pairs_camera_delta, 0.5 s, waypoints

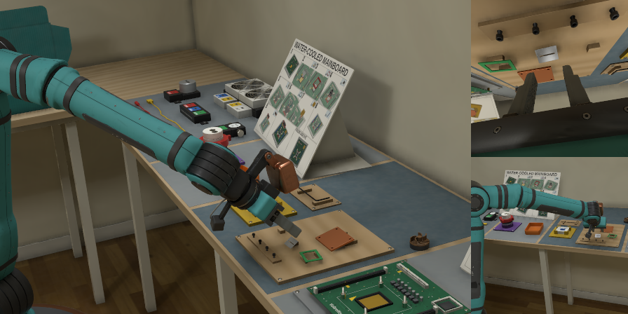R 110 144 1621, 69 54 49, -41 -26 87, 38. Camera 763, -8 -93 -35

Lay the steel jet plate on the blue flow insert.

position x=+0 y=+25 z=+11 rotation rx=+0.8 ry=+0.8 rz=-2.1
